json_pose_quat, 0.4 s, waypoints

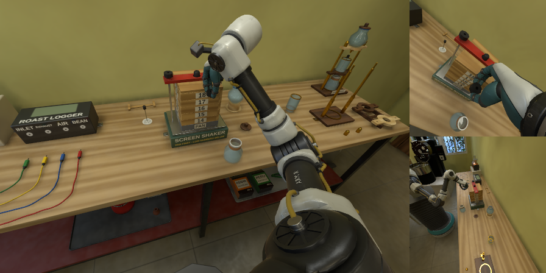R 481 -460 282, 0 0 -100, 93 -37 0, 24, tips 15 28 124, 24 67 125, 7 67 125, -10 43 56, -22 42 51. Base. Head -42 40. Camera 98 -62 602, 51 -51 -69, -67 -74 6
{"arm": {"position": [0.481, -0.460, 0.282], "rotation": [0.001, -0.827, -0.562, -0.002], "gripper": 0.024, "thumb": [0.015, 0.028, 0.124], "index": [0.024, 0.067, 0.125], "middle": [0.007, 0.067, 0.125], "ring": [-0.010, 0.043, 0.056], "little": [-0.022, 0.042, 0.051]}, "base": [0.000, 0.000, 0.000], "head": [-0.733, 0.698]}

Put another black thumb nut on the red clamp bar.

{"arm": {"position": [0.523, -0.560, 0.324], "rotation": [-0.004, -0.877, -0.480, 0.000], "gripper": 0.009, "thumb": [0.016, 0.042, 0.120], "index": [0.023, 0.059, 0.123], "middle": [0.006, 0.060, 0.122], "ring": [-0.011, 0.043, 0.056], "little": [-0.021, 0.041, 0.052]}}
